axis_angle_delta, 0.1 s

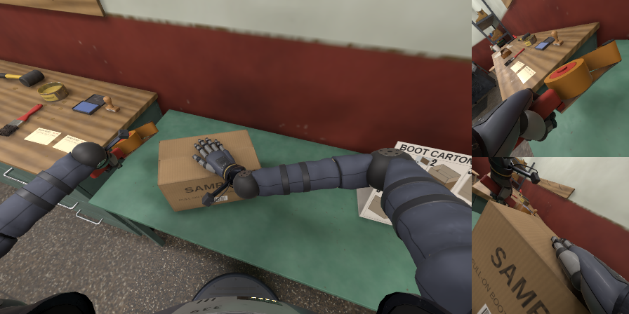R 503 85 909, 35 24 -91, 74 52 42, 29, tips 53 105 74, 27 144 96, 5 154 101, -18 145 97, -40 123 85. L 531 439 882, 11 -9 -99, -63 -77 0, 0, tips 23 -52 112, 21 -42 90, 6 -33 83, -7 -26 77, -18 -27 80. Base. Head 0 52. Camera 124 1 1462, 62 0 -79, 0 -100 0

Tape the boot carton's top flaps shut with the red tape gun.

right position: -0.6 1.4 -0.9; rotation: -0.45 0.76 0.48 2.3; gripper: 1.4; thumb: -0.2 0.0 0.1; index: -0.2 -0.4 0.4; middle: -0.4 -0.7 0.7; ring: -0.1 -0.2 0.1; little: 0.0 0.0 0.0
left position: -2.1 2.0 0.1; rotation: 0.13 -0.19 0.97 2.6; thumb: 0.4 -2.0 -1.3; index: -0.1 0.8 -0.7; middle: 0.1 0.3 -0.2; ring: -0.1 0.0 -0.4; little: 0.2 0.0 0.0
base: 0.4 0.0 -1.8
head: 0.1 -0.1
